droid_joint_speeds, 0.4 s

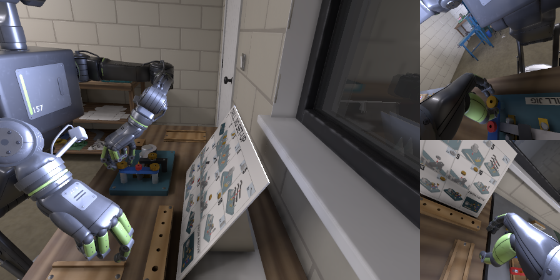R joints 117 70 -122 110 -111 53 -132, 504 -341 123, -1 0 -100, 100 0 -1, 50, tips 15 14 124, 24 79 125, 6 79 125, -10 41 66, -21 39 59. L joints 88 19 -94 95 123 -70 -68, 348 -35 91, -2 2 -100, 73 69 0, 32, tips 15 -23 124, 24 -70 125, 7 -70 125, -10 -40 60, -22 -40 55. Torso joints 422. Base. Camera 730 -585 478, -17 89 -43, 98 21 6

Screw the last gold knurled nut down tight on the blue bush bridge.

[0.00, 0.00, 0.00, -0.01, 0.01, 0.00, -0.01, 0.48, 0.000, 0.000, 0.000, 0.000, 0.000, 0.000, 0.000, 0.000, 0.000, 0.000, 0.000, 0.000, 0.000, 0.000, 0.000, 0.47, 0.33, -0.54, 0.75, -0.81, 1.23, 2.12, 0.67, 0.000, 0.000, 0.000, 0.000, 0.000, 0.000, 0.000, 0.000, 0.000, 0.001, 0.001, 0.004, 0.000, 0.003, 0.009, -0.001, 0.000, 0.000, 0.000]
